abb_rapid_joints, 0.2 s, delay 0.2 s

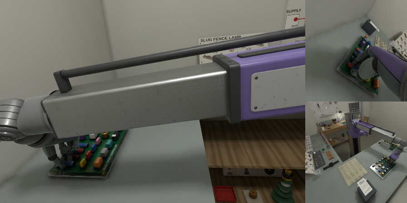R joints -18 85 279 -37 -88 96, 815 132 34, 1 0 -100, 26 -97 0, 10, tips 15 37 123, 24 63 122, 6 62 123, -8 29 64, -17 31 56. Torso joints 649. Base. Camera 380 432 376, 37 -85 -38, -93 -36 -10
MoveAbsJ [-18.1,85.2,279.2,-37.1,-87.6,95.6], vmax, fine, tool0;
g_MoveTo 10.3;
Set_thumb [15.0,37.1,122.9];
Set_index [23.9,62.8,122.4];
Set_middle [6.3,61.9,122.7];
Set_ring [-7.5,29.1,64.1];
Set_little [-17.0,30.7,56.3];
Set_torso [648.8];
Set_base [0.0,0.0,0.0];

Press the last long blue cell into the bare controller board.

MoveAbsJ [-18.0,85.2,279.0,-37.1,-87.6,95.5], vmax, fine, tool0;
g_MoveTo 14.6;
Set_thumb [15.1,34.5,123.1];
Set_index [23.7,65.7,122.3];
Set_middle [6.3,64.6,122.8];
Set_ring [-6.7,29.0,64.2];
Set_little [-16.6,30.7,56.7];
Set_base [-0.2,0.0,0.0];
